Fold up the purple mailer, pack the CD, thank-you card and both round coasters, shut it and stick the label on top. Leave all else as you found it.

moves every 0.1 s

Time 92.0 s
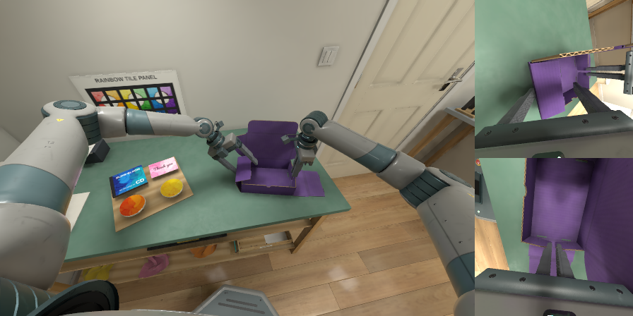C546 R561651370500600500507500600011e618590307 L508644373565576495576435495100e394563339 E509546

L494502500501499489472e482525488
L489509500501498495500
L488515500502498501461
L493514498504497508500
L499511497506496514500
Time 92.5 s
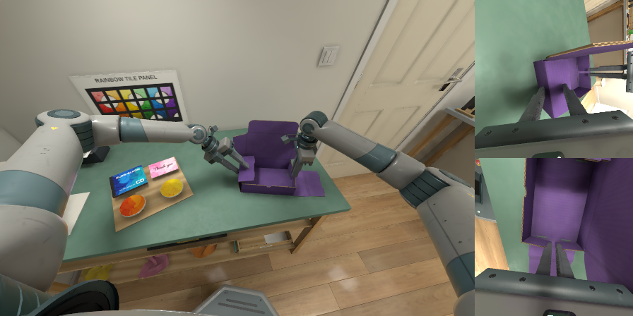C546 R561651370500600500507500600011e618590307 L504648373566575499575434495047e389567336 E509546

L503507496508495518500
Re498503500 L504505496509495520496e540449520
L503505497510495521500
L502506497511495521500
L501508497512495521500
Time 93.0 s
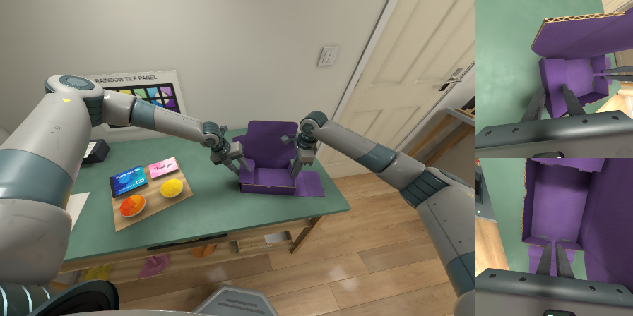C546 R561651370500600500507500600011e618590307 L505651372544589513590456493043e402550343 E509546

L501509498513495520496
L501511498513496520500
L502513498513496519500e550494511
L501518498513497519495e552500510
L500523497513497519500
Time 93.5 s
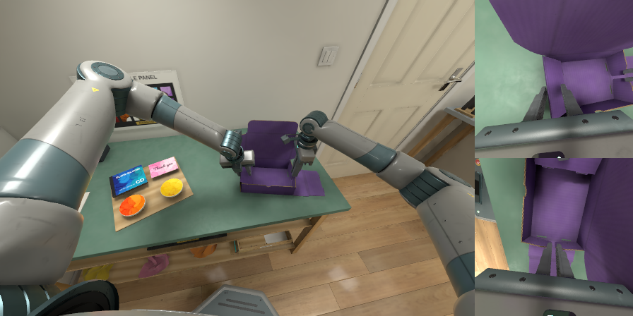C546 R561650370500600500507500600011e618590307 L506653372522593530598479493037e419545348 E509546

L499526498512498518500
L499522499511499516500e544521505
Re499498500 L497516499508499511500
L496510499505500506488
L493504500
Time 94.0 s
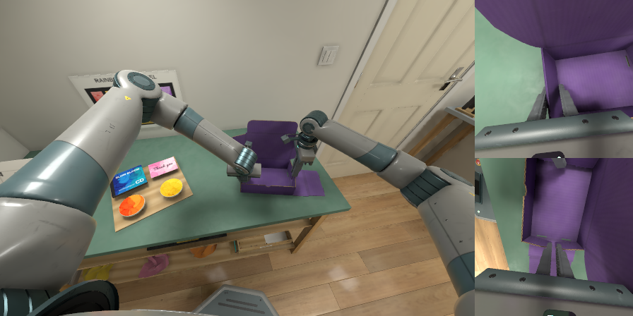C546 R561651370500600500507500600011e618589307 L505662371503591542600500493027e434551350 E509546

L493501500501500501490
L492500500500500500490
L494497500500500500490
L495496499500500500490
L497496499500500500491
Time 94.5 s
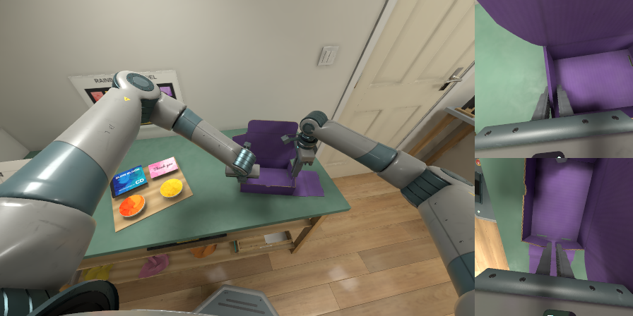C546 R561651370500600500507500600012e618589307 L503662371503590543600500493017e433551350 E509546

L498497499500500499492
L499497500499500499493
L499498500499500499493
L500498500500500500494
L500498500500500500495
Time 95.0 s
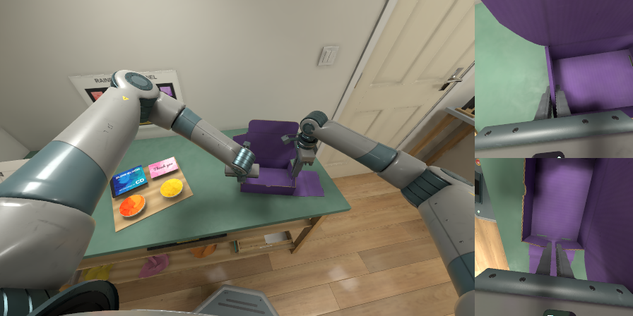C546 R561651370500600500507500600012e618589307 L503661371502591542600501493010e432550350 E509546

L500499500500500499495
hold
L501499499
hold
hold
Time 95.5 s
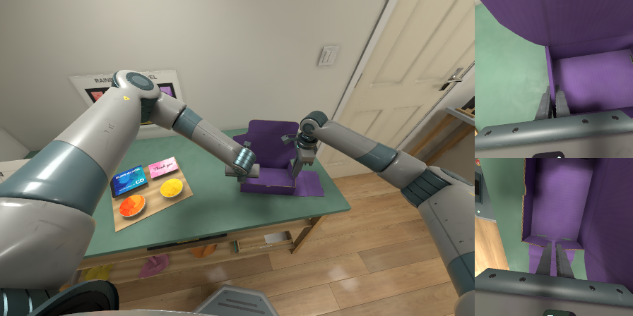C546 R561651370500600500507500600011e618589307 L502661371501591542600501493009e433550350 E509546

hold
hold
hold
R497486495500501500500
R494469492500503501508
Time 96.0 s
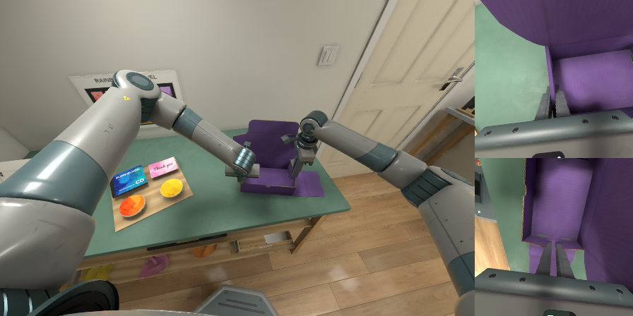C546 R560650369500600500507500600013e618589306 L503661371502591542600501493008e433550349 E509546

R487466491500510504500
R481473493501516506500
R477487494500521507495 L498499499
R476494497500524508490
R475497498500525509500
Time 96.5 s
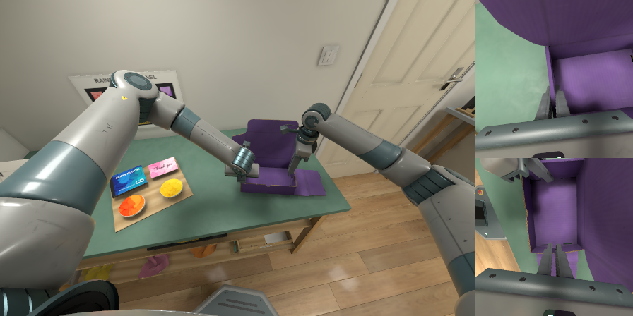C546 R553642367492600501531501595009e618588306 L503661371503591542600500493008e432550349 E509546

R474497498501525509500
R473498498501525509500
R473498499500525509491
R472499501498525509500 L499499499
R471499504497525510500
